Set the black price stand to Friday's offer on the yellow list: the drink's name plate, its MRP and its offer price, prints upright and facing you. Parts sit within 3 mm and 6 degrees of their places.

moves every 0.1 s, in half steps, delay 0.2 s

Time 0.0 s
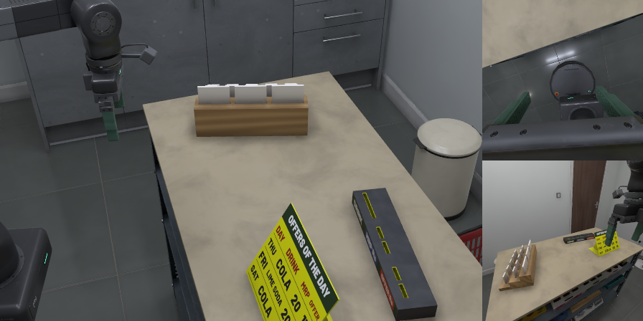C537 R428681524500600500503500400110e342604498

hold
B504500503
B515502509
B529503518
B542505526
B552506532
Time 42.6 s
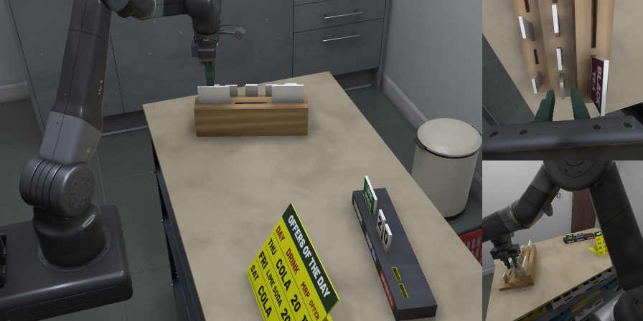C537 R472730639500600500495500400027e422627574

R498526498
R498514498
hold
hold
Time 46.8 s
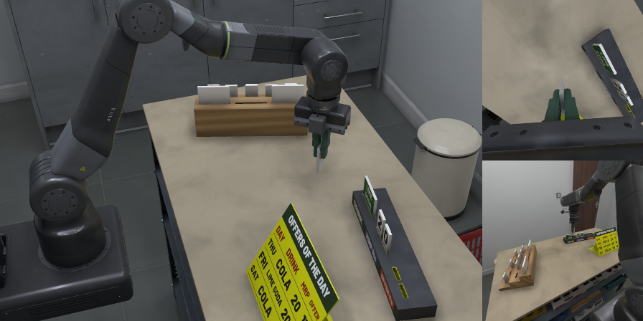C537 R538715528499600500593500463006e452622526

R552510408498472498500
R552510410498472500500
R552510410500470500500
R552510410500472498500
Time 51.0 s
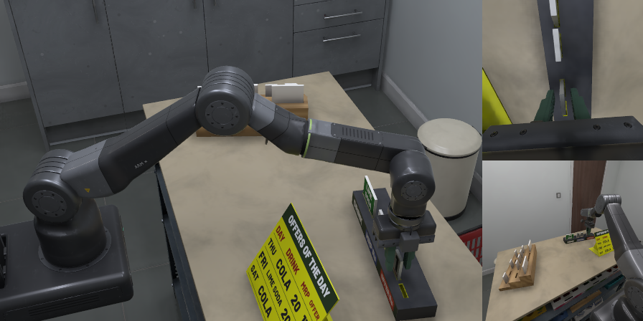C537 R569744476500600500600500509027e485656503

R494444511
R486446532500502500500
R476454561500506500500
R469466585500512500500
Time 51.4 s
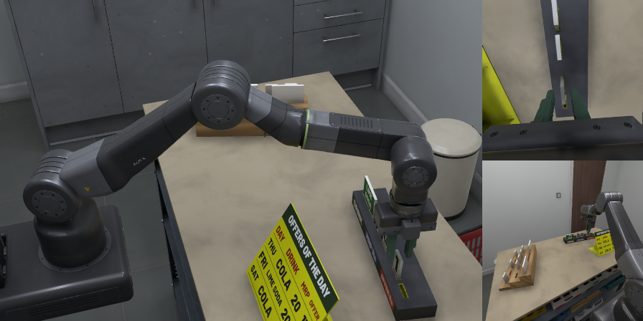C537 R568734477500600500600500509027e481650505

R466476594500520500500
R465482598500526500500
R463484600500532500500
R463488600500534500500
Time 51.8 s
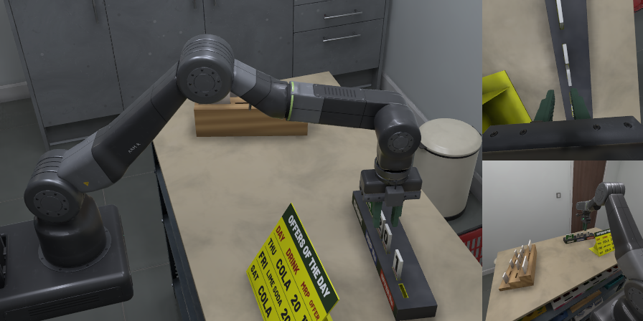C537 R562727496500600500600500497027e474640515

R463488600502536500500
R465488600502536500500
R465490600500534502500
R463490600500534502500
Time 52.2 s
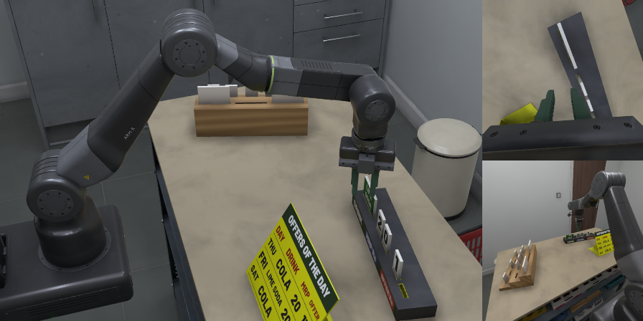C537 R554725518501600500596499471027e466633525

R463490600500536500500
R463488598502536500500
R465490598502534500500
R465488598500534500500
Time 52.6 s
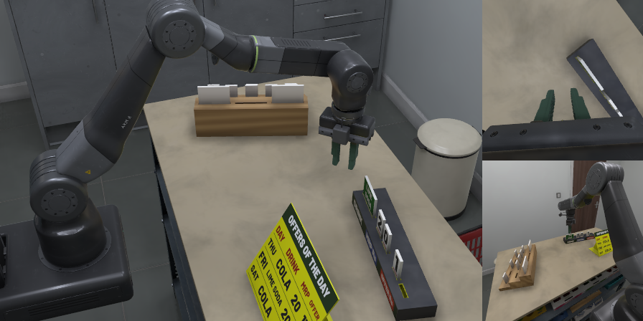C537 R547723540500600499584500446027e460629534

R463490600500536500500
R463490600502536500500
R465490598502534500500
R465488598500534500500
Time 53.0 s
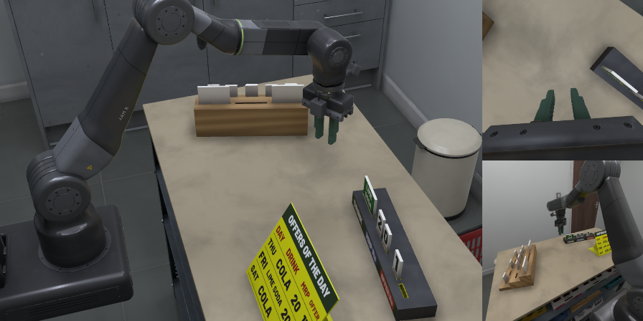C537 R539721562500600499567499426027e454628543

R463490598500536500500
R463490598502536500500
R465488598502536500500
R465490596502536500500
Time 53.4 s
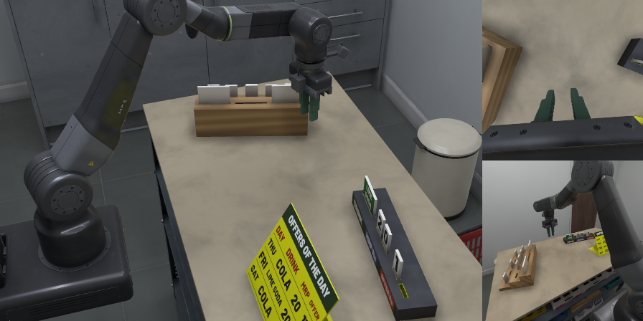C537 R531719584500600499545499411027e450629553

R463490596500534500500
R463488598500534500500
R463490598502534500500
R465496596502530500500
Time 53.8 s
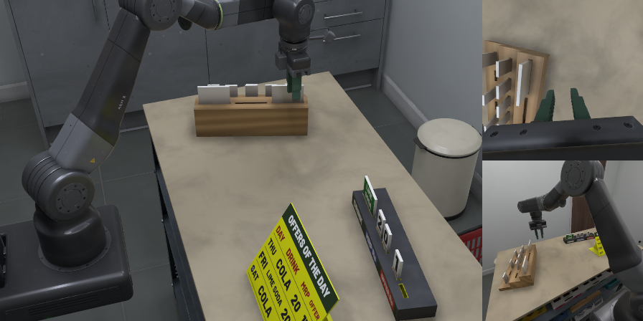C537 R524716606500600499519499402027e447632563

R465504596502524500500
R469518587502516500500
R473532569500510500500
R482538544
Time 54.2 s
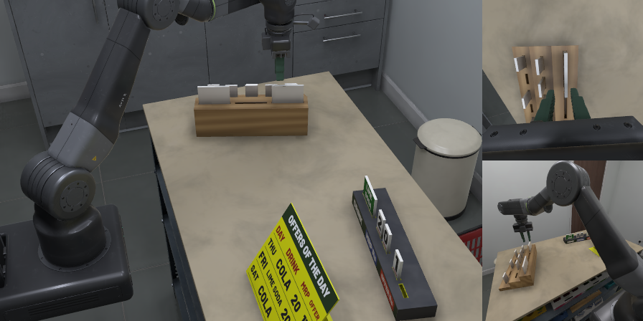C537 R516717628500600500498500400027e445638574

R491536519
R498524502
hold
hold
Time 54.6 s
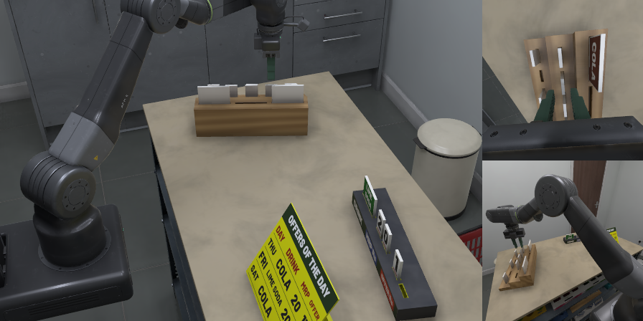C537 R513725637500600499495499400027e445643579

hold
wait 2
R499498494
hold
hold
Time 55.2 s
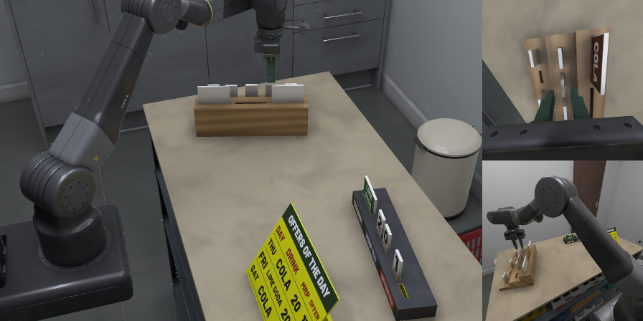C537 R513726637500600499495499400027e445643578

hold
R500512498
R500528498
R498542498
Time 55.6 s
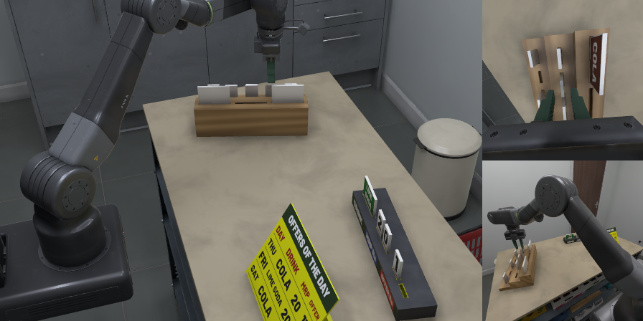C537 R514726636500600500495499400027e446643579

R498544498502502500500
R498538498
R498526498
R498514498
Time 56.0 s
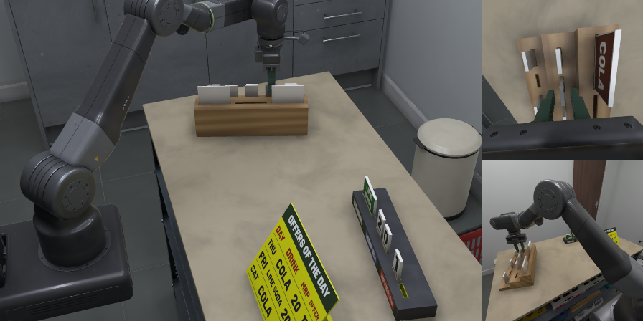C537 R514735636499600500495500400027e447645580

hold
hold
hold
R498496498500500500474
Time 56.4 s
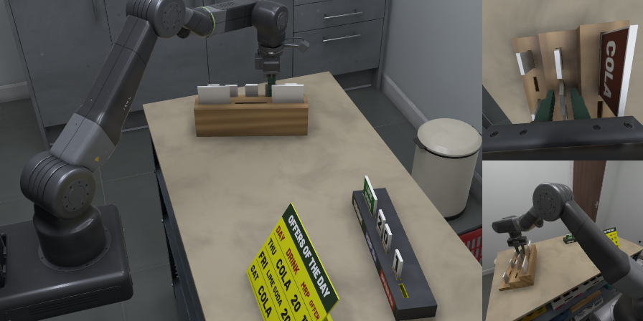C537 R514738636499600500495500400027e447646580

hold
hold
hold
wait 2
R498490498
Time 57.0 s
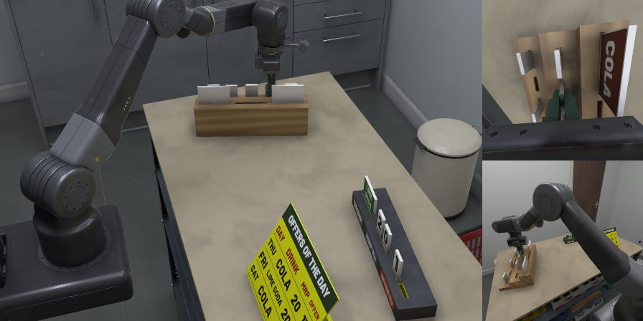C537 R514738636499600500495500400006e447646580

R498474498
R498450498
R499430496
R501414490500496500500
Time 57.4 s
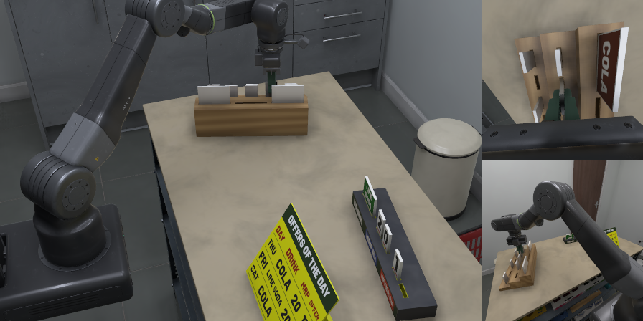C537 R514732636499600500495500400006e446644579

R505402478500494500500
R511404463500490500500
R517414444500484500500
R522432424500480500500
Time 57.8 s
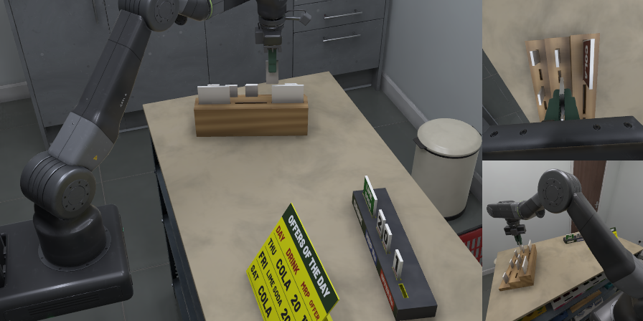C537 R515713632500600500499500400006e444638574

R528454409500476500500
R531474401498472500500
R532488397498470500500
R532496397500470500500
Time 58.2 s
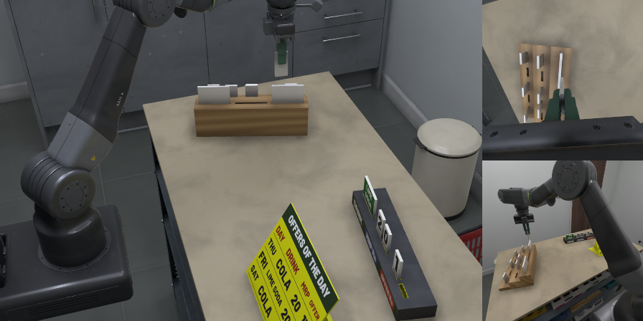C537 R521702614500600500518500402006e445631563

R532498395500472500500
R532500395500472500500
R532500395498470500500
R532500395498470498500
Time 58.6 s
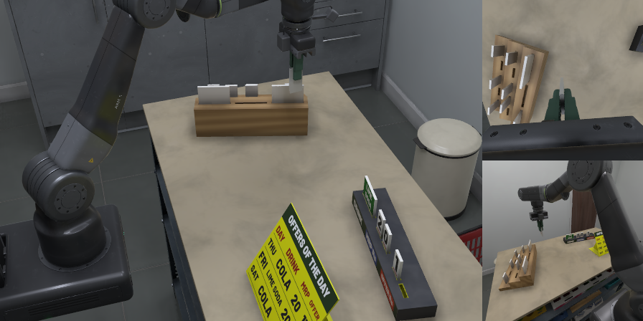C537 R529702591499600500539501408006e446626552

R532498397500472498500
R532498395500472500500
R532500395498470500500
R532502397498470500500
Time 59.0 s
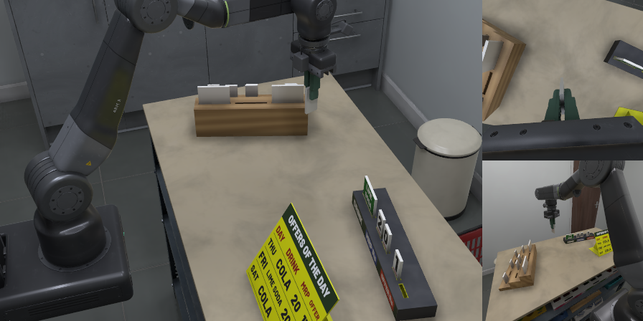C537 R536702568500600500559500419006e449624542

R532500397500472500500
R532500397500472500500
R532500397500470500500
R532500397498470498500
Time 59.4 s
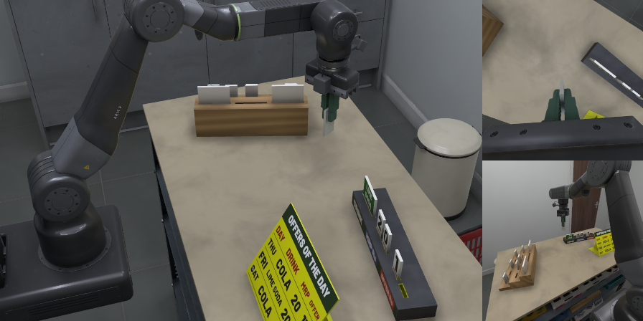C537 R543703546500600500575501434006e454625534

R532500397498472498500
R531498399500472500500
R533500397500470500500
R533500397498470500500
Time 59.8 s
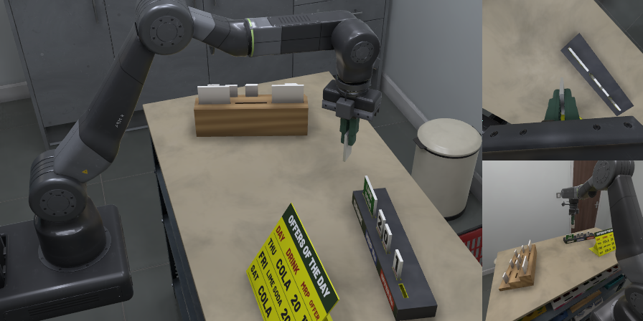C537 R551703523500600500588500453006e460628525

R532500397498472500500
R529500399500472498500
R531500399500470498500
R531502399498470500500
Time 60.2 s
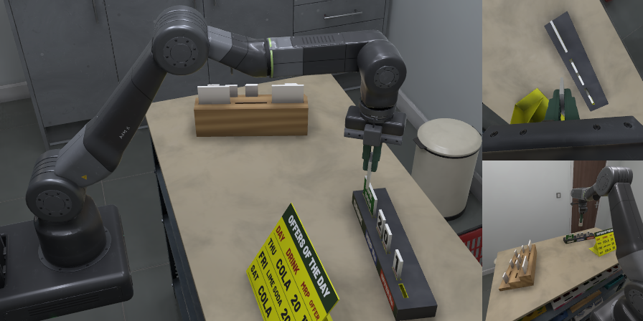C537 R558703500500600500596500474006e467634515

R531508399498472500500
R531520403500474500500
R528536409500474498500
R522558424500478498500
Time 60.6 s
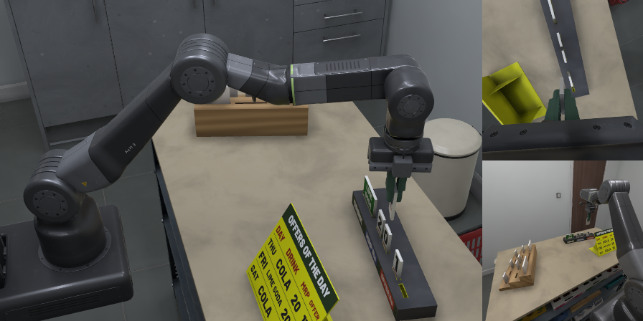C537 R566705478499600500600501495006e477645504

R515578444498484500500
R510588467498490500500
R504588486
R499574496500498498500
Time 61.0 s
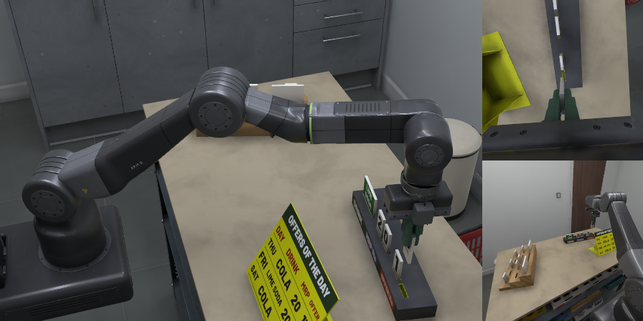C537 R570722465499600500600501508006e484655497

R498554500
R498530502
R496510503
R498498502
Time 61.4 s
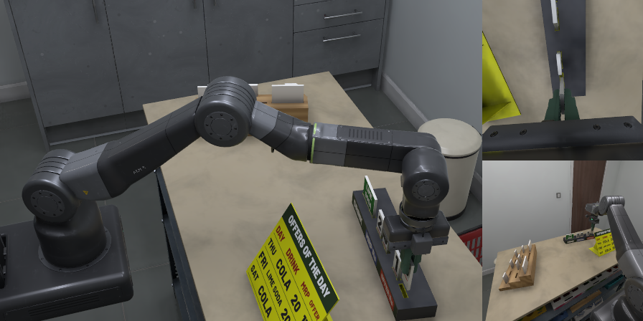C537 R570735464500600500600500509006e485658497

hold
hold
hold
hold
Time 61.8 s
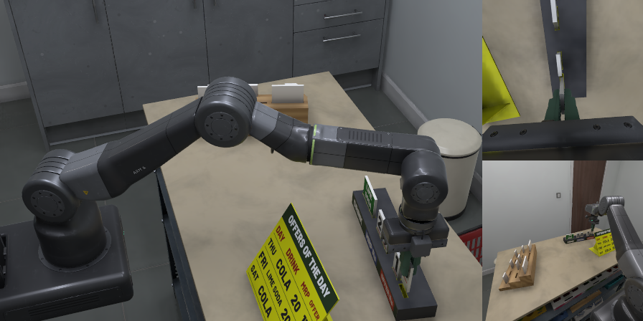C537 R570735464500600500600500509006e485658497

R495498505
hold
hold
R498498502
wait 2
R496506501
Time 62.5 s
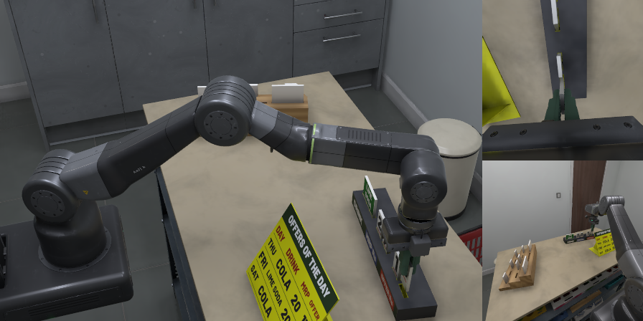C537 R570735464500600500600500509006e485658497

R496516501
R498524502
R498524502
R498524502
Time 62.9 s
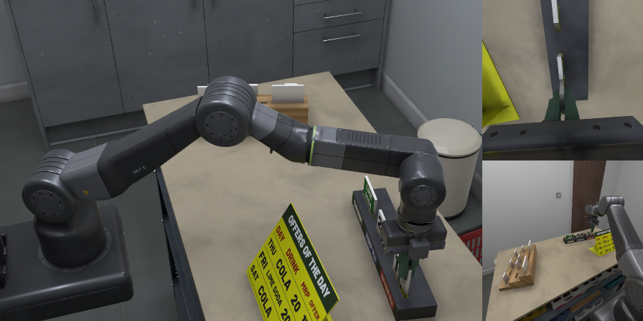C537 R570739464500600500600500509006e485658497

R498522502
R498514502
R498504502
hold
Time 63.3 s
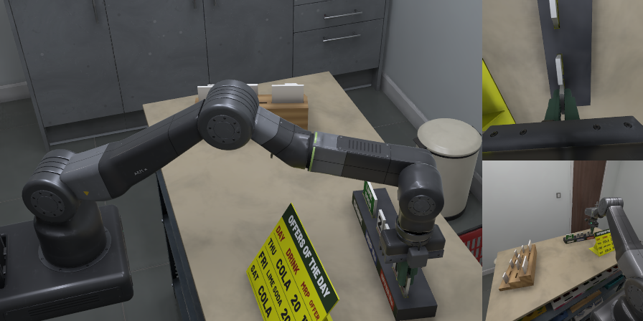C537 R570743464500600500600500509006e486660497

hold
R498500502500502500535
hold
R498500502500500500500
hold
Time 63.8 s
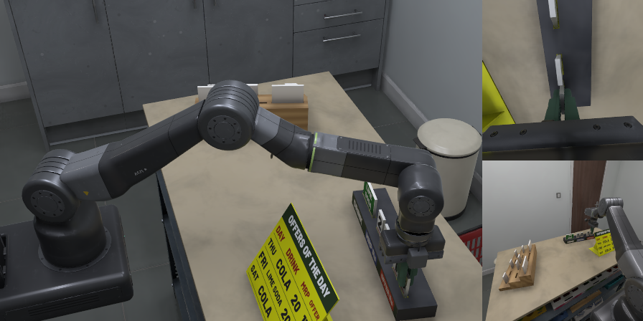C537 R570743464500600500600500508006e486660497

hold
hold
R496492501
R496478501
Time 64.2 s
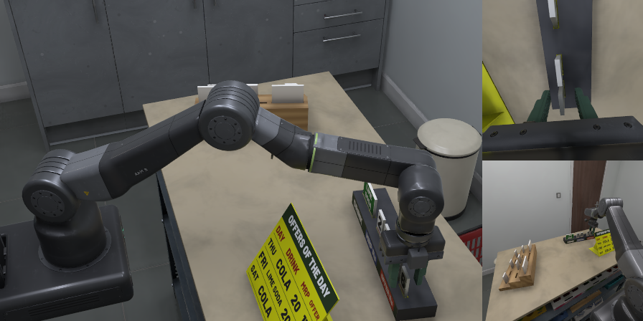C537 R570744465500600500600500509041e486660497

R498460502
R498442502
R496428501
R496414501
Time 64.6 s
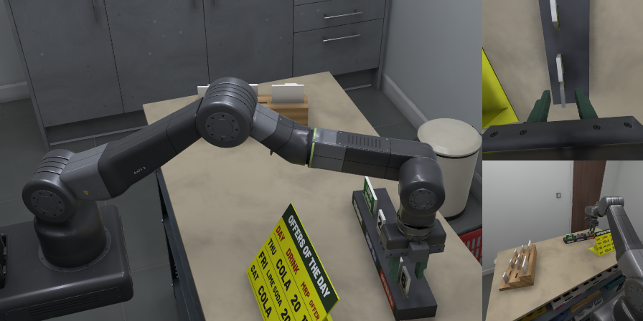C537 R570736465500600500600500509041e485658497

R492414503
R489420505
R487434504
R490452503
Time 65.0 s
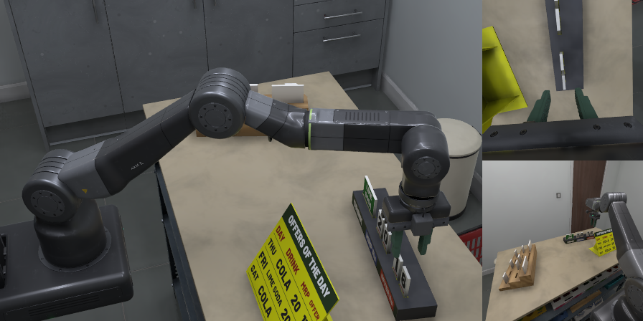C537 R569718465500600500600500509041e482652498

R494470503
R496486501
hold
hold
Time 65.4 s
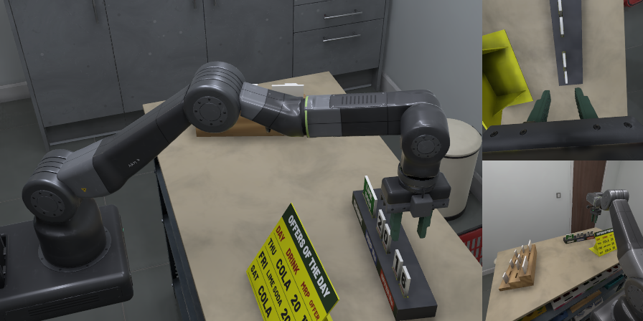C537 R568711465500600500600500509041e481651498

hold
hold
hold
hold
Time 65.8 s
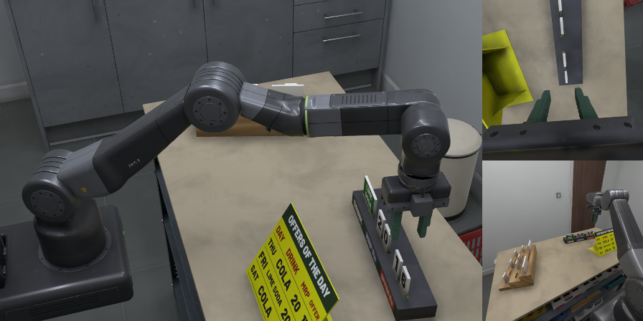C537 R568711465500600500600500509041e481651498

hold
hold
hold
hold
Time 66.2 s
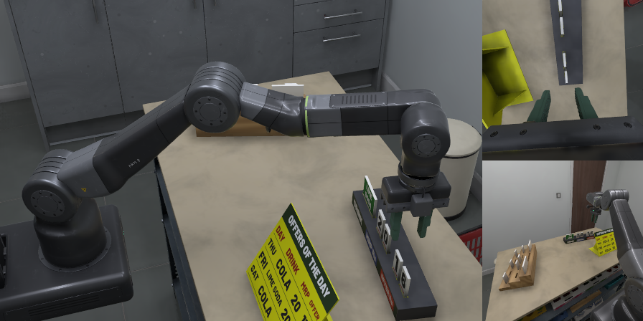C537 R568711465500600500600500509041e481651498

done
